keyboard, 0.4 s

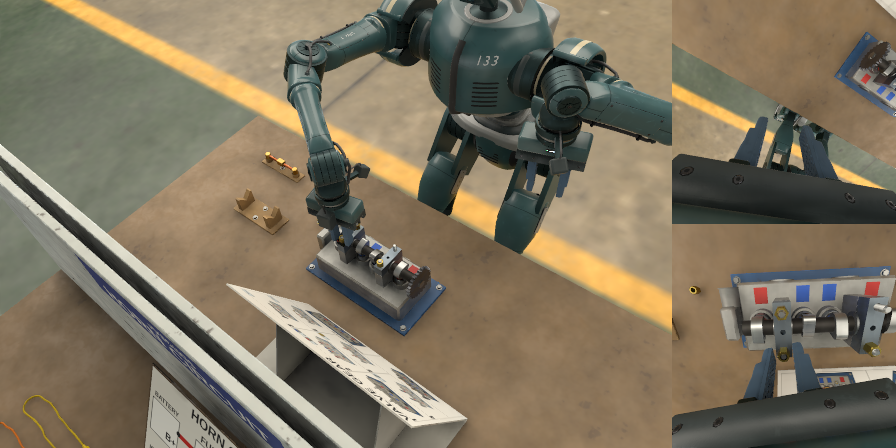R -128 1000 811, 1 100 0, 85 0 -52, 22. L 259 828 747, -2 100 0, -91 -2 41, 40. Base. Camera 1141, -11 76 64, 99 14 0

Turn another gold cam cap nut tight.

R> q46
